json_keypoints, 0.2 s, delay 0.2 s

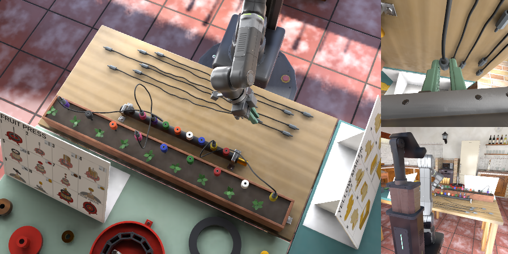R 468 139 94, 7 56 -83, -98 -12 -17, 14. Base. Camera 1107 189 1519, -34 -16 -92, -36 93 -3
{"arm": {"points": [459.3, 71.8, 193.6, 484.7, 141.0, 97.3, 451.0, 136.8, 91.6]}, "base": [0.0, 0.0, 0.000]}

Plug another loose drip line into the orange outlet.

{"arm": {"points": [462.5, 70.2, 284.7, 486.3, 122.2, 178.7, 468.2, 115.3, 173.2]}}
